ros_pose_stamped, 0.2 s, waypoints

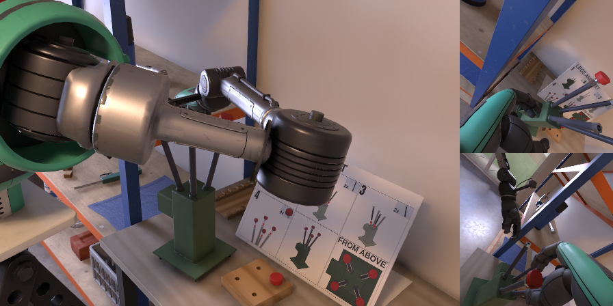R 415 -22 392, 19 18 -97, 29 93 23, 37, tips 14 21 124, 24 72 125, 7 73 126, -10 41 63, -22 40 55. L 393 160 300, 13 -94 -33, -79 -30 54, 44, tips 14 -17 124, 24 -76 125, 6 -76 125, -10 -40 66, -22 -39 59. Base. Camera -284 -741 897, 66 58 -48, 66 -75 1
right_pose: {position: {x: 0.4151, y: -0.0218, z: 0.3918}, orientation: {x: 0.156, y: 0.979, z: 0.104, w: 0.080}}
right_gripper: {position: 0.0372}
right_thumb: {thumb_x: 0.0145, thumb_y: 0.0206, thumb_z: 0.1244}
right_index: {index_x: 0.0239, index_y: 0.0725, index_z: 0.1254}
right_middle: {middle_x: 0.0066, middle_y: 0.0731, middle_z: 0.1255}
right_ring: {ring_x: -0.0099, ring_y: 0.0410, ring_z: 0.0631}
right_little: {little_x: -0.0218, little_y: 0.0397, little_z: 0.0554}
left_pose: {position: {x: 0.3926, y: 0.1597, z: 0.2997}, orientation: {x: 0.746, y: -0.327, z: 0.303, w: 0.495}}
left_gripper: {position: 0.0442}
left_thumb: {thumb_x: 0.0145, thumb_y: -0.0170, thumb_z: 0.1240}
left_index: {index_x: 0.0237, index_y: -0.0762, index_z: 0.1253}
left_middle: {middle_x: 0.0064, middle_y: -0.0761, middle_z: 0.1250}
left_ring: {ring_x: -0.0098, ring_y: -0.0402, ring_z: 0.0657}
left_little: {little_x: -0.0217, little_y: -0.0391, little_z: 0.0593}
base: {forward: 0.0000, left: 0.0000, turn_left: 0.000}

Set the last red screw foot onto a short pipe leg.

right_pose: {position: {x: 0.4136, y: -0.0239, z: 0.3991}, orientation: {x: 0.156, y: 0.979, z: 0.104, w: 0.080}}
right_gripper: {position: 0.0374}
right_thumb: {thumb_x: 0.0146, thumb_y: 0.0203, thumb_z: 0.1244}
right_index: {index_x: 0.0239, index_y: 0.0731, index_z: 0.1253}
right_middle: {middle_x: 0.0066, middle_y: 0.0732, middle_z: 0.1255}
right_ring: {ring_x: -0.0100, ring_y: 0.0405, ring_z: 0.0651}
right_little: {little_x: -0.0216, little_y: 0.0398, little_z: 0.0562}
left_gripper: {position: 0.0439}
left_thumb: {thumb_x: 0.0146, thumb_y: -0.0168, thumb_z: 0.1240}
left_ring: {ring_x: -0.0099, ring_y: -0.0404, ring_z: 0.0653}
left_little: {little_x: -0.0215, little_y: -0.0391, little_z: 0.0593}
